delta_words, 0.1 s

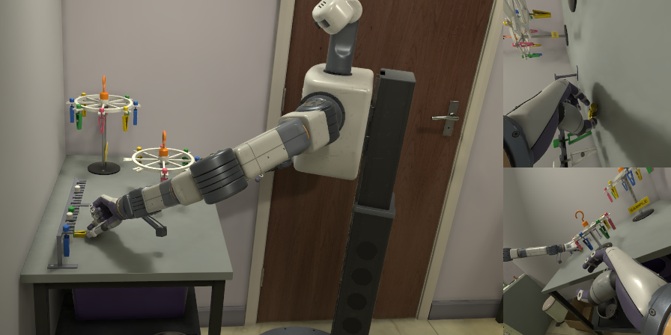R 55 675 1667, -7 20 -98, -98 -18 3, 44, tips 15 17 124, 24 76 125, 7 76 126, -10 40 66, -21 39 60. L -366 729 1315, -76 64 -14, 18 0 -98, 17, tips 15 -24 125, 15 -69 125, 6 -44 75, -10 -40 66, -22 -39 60. Base. Camera 748, 3 36 93, 100 -10 0

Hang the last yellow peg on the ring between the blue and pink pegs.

R right 0 close 1t500500500i499500500m500501500r500500500l500500500 L left 14 down 6 near 2 tipaway 0 close 1i499500500m500500500l500500500 B500500500
